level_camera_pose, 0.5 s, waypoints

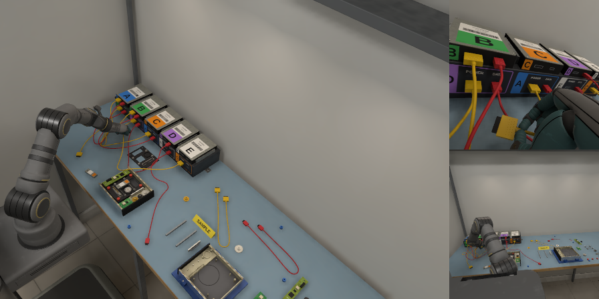R -349 1164 1186, 3 92 39, 100 -4 1, 0, tips 15 32 91, 16 43 92, 5 37 54. Base. Camera 1203, 7 72 70, 99 -10 0
R413791546503592539600496501000t500500500i500500500m500500500 B500500500

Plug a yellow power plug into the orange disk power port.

R415783540507592539599498485000t501505498i501494497m500500499
